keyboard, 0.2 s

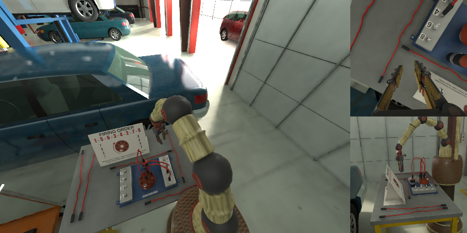R -110 863 562, 8 100 -2, -64 4 -76, 36. Base. Camera 1013, 0 71 70, 100 0 0

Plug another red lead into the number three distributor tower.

> a39 s11 i2 q13 j3
